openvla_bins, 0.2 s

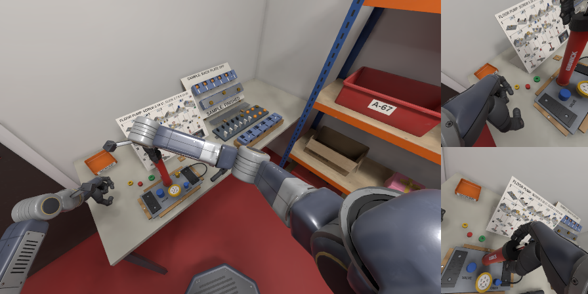R -261 30 648, -1 68 73, -41 -67 62, 50, tips 15 14 125, 24 79 125, 6 79 125, -10 39 63, -22 39 57. L -425 186 649, 32 55 77, 34 69 -63, 19, tips 17 -23 106, 17 -71 108, 6 -43 74, -10 -40 66, -21 -39 60. Base. Camera 1498, 0 -67 -74

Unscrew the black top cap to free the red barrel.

128 128 128 128 179 184 131 128 128 128 128 128 128 128 128 128 128 128 129 128 128 129 128 128 128 128 128 128 52 128 128 128 128 128 128 128 128 128 128 128 128 128 128 128 128 128 128
